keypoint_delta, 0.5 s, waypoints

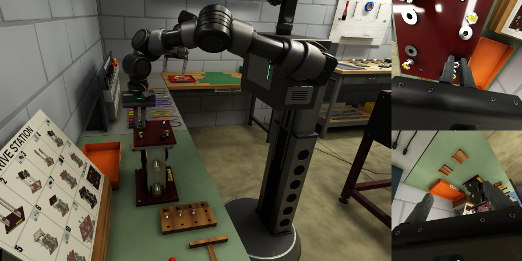R -107 271 1297, -15 88 -45, 95 0 -31, 100. L -187 366 800, 0 100 0, -96 0 -28, 12. Camera 1394, 2 43 90, 100 -4 0

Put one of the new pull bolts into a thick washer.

R500500500 L495501501517501523485501478
